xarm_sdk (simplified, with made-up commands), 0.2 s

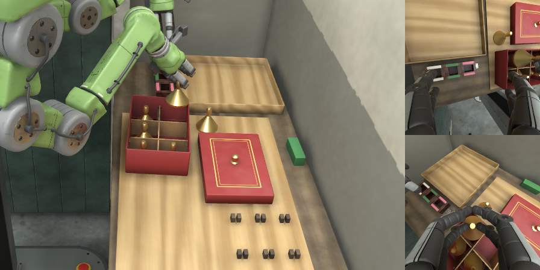R 415 203 960, 47 41 -78, 66 -75 0, 0, tips 19 -7 146, 18 6 146, -18 14 147, -18 -14 146. L 378 396 958, 14 -28 -95, -12 -96 27, 126, tips 18 74 147, 18 -74 147, -18 -74 147, -18 74 147. Base. Camera 262 -1077 1762, 14 78 -61, 99 -9 11
right.set_servo_cartesian([414.6, 202.6, 960.2, 179.7, -38.5, 41.7])
right.set_gripper_position(0)
right.move_thumb(18.5, -6.9, 146.0)
right.move_index(18.4, 6.4, 145.6)
right.move_middle(-18.4, 13.9, 146.5)
right.move_ring(-18.4, -14.2, 146.5)
left.set_servo_cartesian([378.0, 396.4, 958.3, 164.2, -9.9, -4.4])
left.set_gripper_position(850)
left.move_thumb(18.4, 74.0, 146.6)
left.move_index(18.4, -74.1, 146.5)
left.move_middle(-18.4, -74.1, 146.5)
left.move_ring(-18.4, 74.1, 146.5)
base.move(0.0, 0.0, 0.0)

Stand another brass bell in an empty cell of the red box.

right.set_servo_cartesian([408.3, 202.2, 951.4, 179.8, -38.1, 41.6])
right.move_thumb(18.5, -5.2, 145.4)
right.move_index(18.4, 3.3, 144.4)
right.move_middle(-18.4, 8.8, 144.4)
right.move_ring(-18.4, -9.6, 145.0)
left.set_servo_cartesian([378.4, 396.8, 958.0, 164.2, -9.9, -4.4])
base.move(0.1, 0.0, 0.0)
